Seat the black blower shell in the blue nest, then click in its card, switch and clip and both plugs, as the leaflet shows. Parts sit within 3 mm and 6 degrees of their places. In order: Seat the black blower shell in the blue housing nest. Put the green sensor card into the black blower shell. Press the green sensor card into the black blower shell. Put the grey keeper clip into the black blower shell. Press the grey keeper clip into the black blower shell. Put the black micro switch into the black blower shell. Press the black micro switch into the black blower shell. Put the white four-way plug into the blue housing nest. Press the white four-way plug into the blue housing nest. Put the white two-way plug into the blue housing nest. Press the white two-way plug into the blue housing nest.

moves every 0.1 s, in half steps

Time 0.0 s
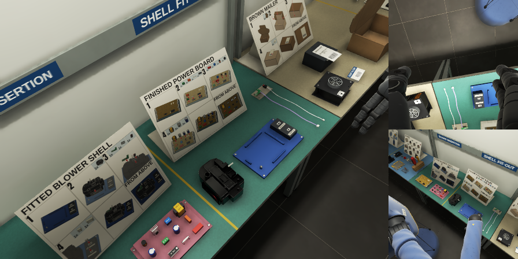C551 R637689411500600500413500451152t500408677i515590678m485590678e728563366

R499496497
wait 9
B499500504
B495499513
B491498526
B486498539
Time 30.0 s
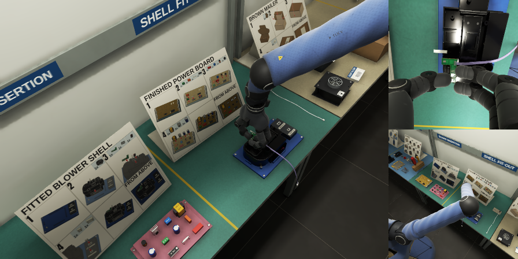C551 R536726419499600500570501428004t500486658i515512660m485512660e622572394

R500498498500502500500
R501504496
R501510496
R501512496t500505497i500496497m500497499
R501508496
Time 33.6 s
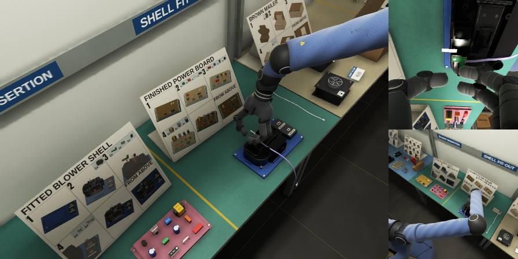C551 R534726422475594476570500428016t500480658i515518660m485518660e646589402

R502512499
R502508499
R503510497
R500512498i500501502
R500514498i500502503
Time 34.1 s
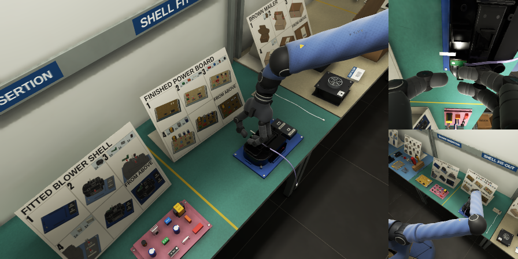C551 R534728422476594476569500428016t500480658i515517657m485518660e645590403

R500516498500500502500i500502504
Ri500503505
Ri500503507
Ri500504507
Ri500504508
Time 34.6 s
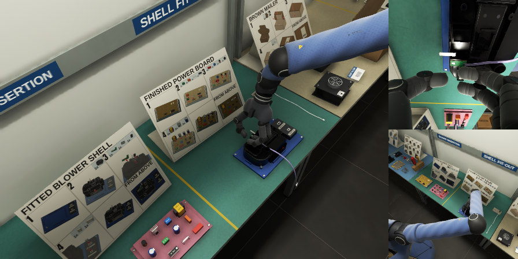C551 R534729422476594476569499428015t500480658i515517656m485518660e644590403

R502510500t500496500i500509508m500504500
R502500500i500511509
R502488499i500511509
R503480497i500512508
R501470494i500511506m500501500
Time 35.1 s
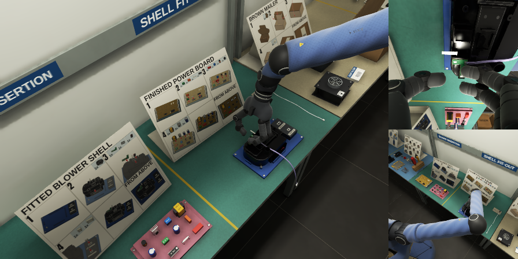C551 R534726423476594476569500428025t500476658i515524664m485522660e645589402

R497454497i500507502
R489434503502498500500i500497497
R482414508509498498500i500493495
R474398514513496497500i500493495
R464394522517494496500
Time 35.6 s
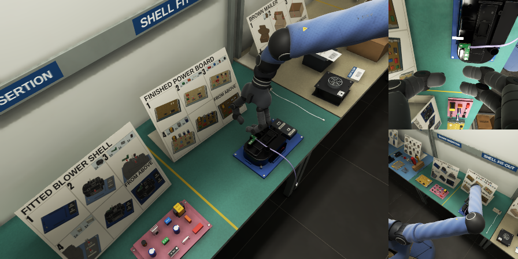C551 R530708425476595481570503429025t500476658i515524662m485523660e645579397

R455398530520494495500
R448404534520494495500
R445404538519494497500
R445406538519494497500
R443406537519492497500
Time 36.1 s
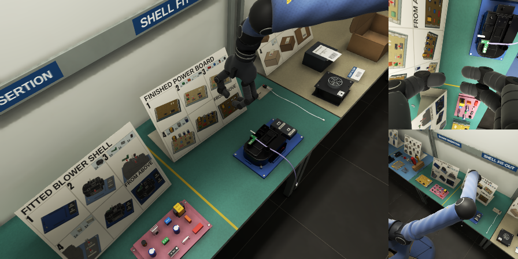C551 R518686433480598495574512434025t500476658i515523660m485523660e629561386

R440408541521492497500e433476481
R436416541521494497500e440502499
R432428549521494497500e434516508
R422442554521494497500e422526515
R415462559521494497500e414542523
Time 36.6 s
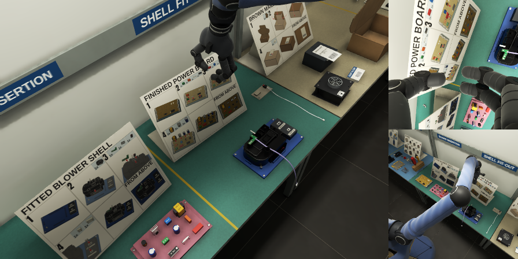C551 R498663447483598513579522442025t500476658i515523660m485523660e611558384

R412478562523494500500e406546519
R414490561521494499500e406548513
R422490556521494499500e408542505
R437490544516496500500e426538506
R455492530512498501500e448536510
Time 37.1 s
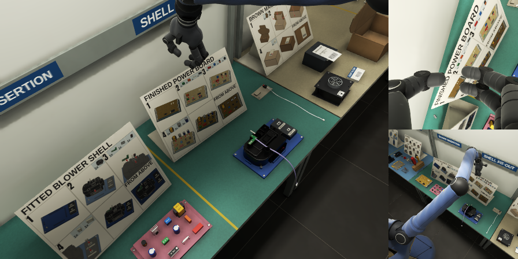C551 R476660463483595527582528451025t500476658i515523660m485523660e589568385

R480494515508498502500e473526510
hold
hold
R501496496
hold
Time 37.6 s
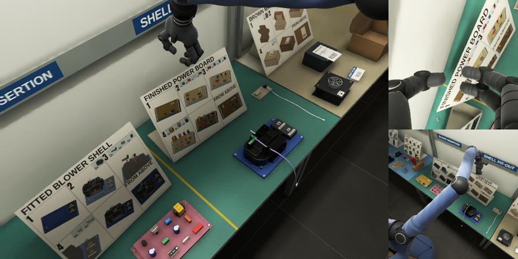C551 R473659465482594530582531452025t500476658i515523660m485523660e586570386

hold
hold
R501496496
hold
hold
R513496491496520499500
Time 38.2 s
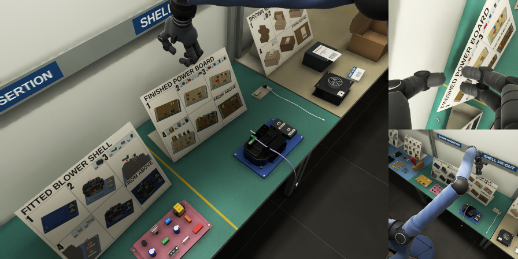C551 R473660465483594530582531451025t500476658i515523660m485523660e586570386

R526498486490540498500
R538500479486556498500
R549502477484568500500
R555504477481576501500
R556504475481578503500e485508500
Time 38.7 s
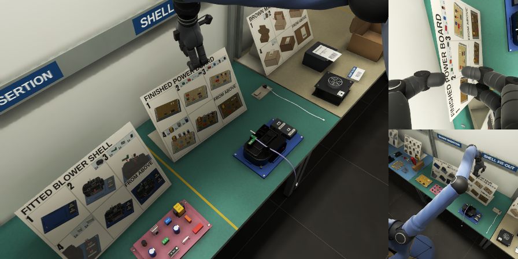C551 R485661461497598522540521411025t500476658i515523660m485523660e584571386

R556504475482578506500e499496498
R556502473483578508500e516492502
R556504473484578513500e538500514
R556504475486578513500e556500516
R558504475488578515500e576512527
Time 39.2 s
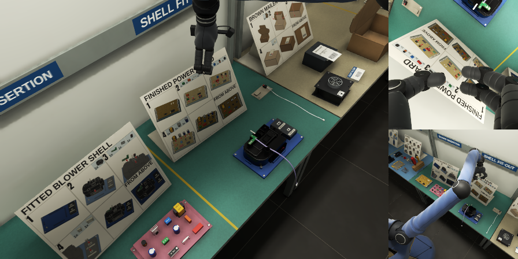C551 R498663455497599510476509403025t500476658i515523660m485523660e596568387

R556504473490576516500
R558506474494576517500
R556504473498576518500
R555502471499576520500
R555504471501578519500
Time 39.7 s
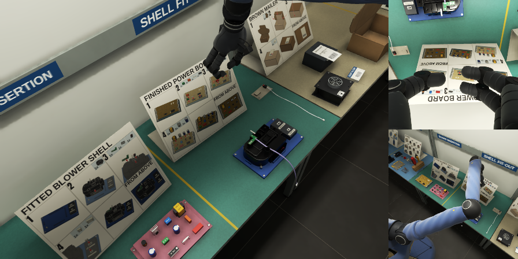C551 R513665449487599511419495442025t500476658i515523660m485523660e626576397

R555504471504578517500
R553506470506576516500e581552521
R551504470511574515500e565536510
R549504471511572513500e545488487
R542502474510562511500e522450469
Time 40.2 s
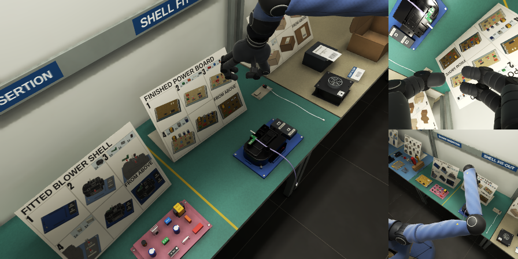C551 R528667442485594530403481512025t500476658i515523660m485523660e646583399

R533498477509550506500e506440467
R520500487505528503500e497462479
R509500496502510500500
hold
hold
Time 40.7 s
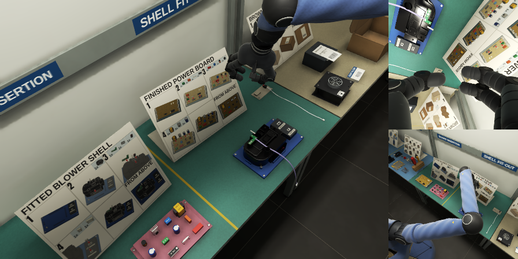C551 R531667441489593536407478528025t500476658i515523660m485523660e647574394

hold
hold
R500492494
R501492494
R501494494
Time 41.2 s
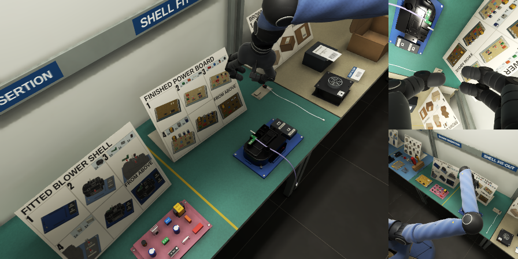C551 R531667440489593535407478528025t500476658i515523660m485523660e647574394

hold
hold
hold
B504500505
B512501513
B522503523
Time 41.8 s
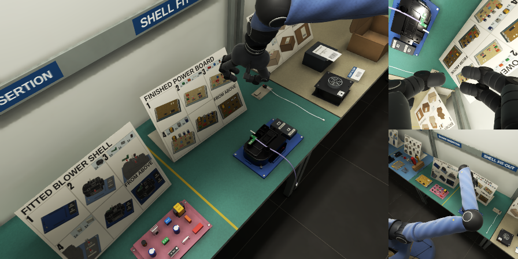C551 R523666439487593535406477525025t500476658i515523660m485523660e642574395

B531504533
B539505541
B546506549
B551507554
B555508558
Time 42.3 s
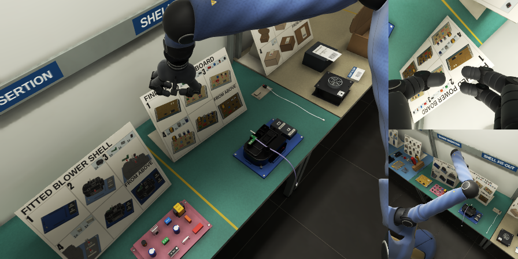C551 R470667427483593533403478511025t500476658i515523660m485523660e592574401

B556509559
B554508558
B551507555
B547507549
B540506542
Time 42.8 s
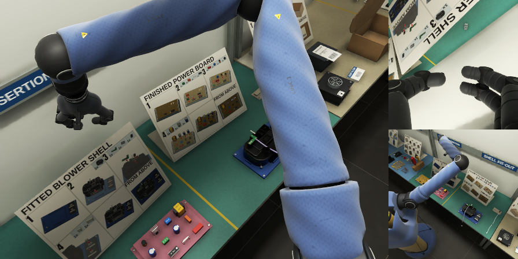C551 R403667399477593529403478492025t500476658i515523660m485523660e529574399

B531504534
B522502523
B512501512
hold
hold
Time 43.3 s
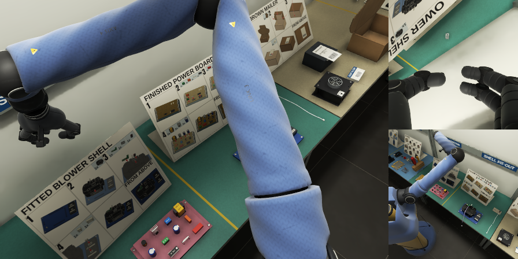C551 R381667386474593527404478484025t500476658i515523660m485523660e507574395

hold
hold
hold
hold
hold
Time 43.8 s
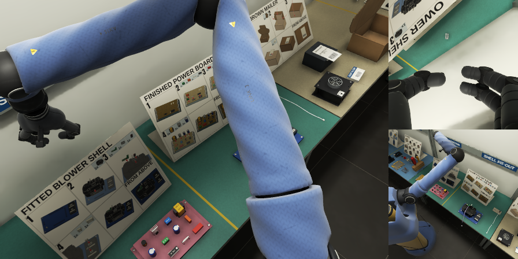C551 R381667386474593527404478484025t500476658i515523660m485523660e506574394

hold
hold
hold
R497520500495500496500e486488488
R492546504489502491500e472488484
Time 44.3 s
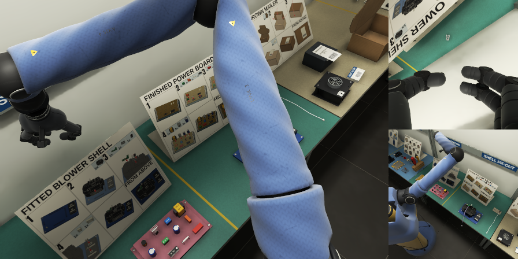C551 R381670386476594525403480485025t500476658i515523660m485523660e505572393

R486566507486502488500
R484578510485502487500
R484582513483502486500
R484580510483502486500
R485580508483502486500
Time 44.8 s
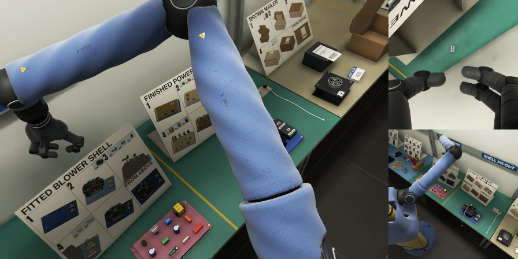C551 R376692389490599511401491489025t500476658i515523660m485523660e492577392

R486580507485500487500
R490582505488500490500
R492584504491500495500
R496584502494502498500
R498584499497502497500
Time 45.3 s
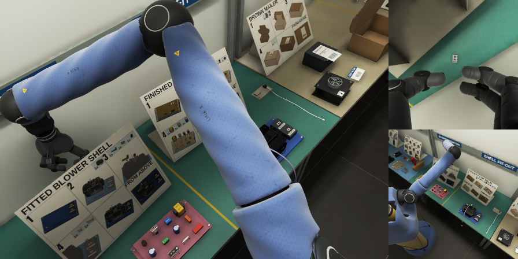C551 R373715390499600502400499491025t500476658i515523660m485523660e479587392

R498582499497500497500
R496582499
R499574502497500500500
R499562502
R499542502
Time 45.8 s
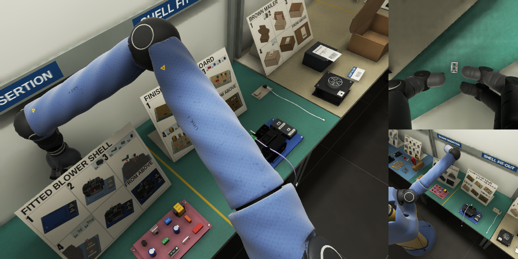C551 R372736390501600500400501491025t500476658i515523660m485523660e471597392

R500530500
R500522500
R502520501
R501510498
R501502498
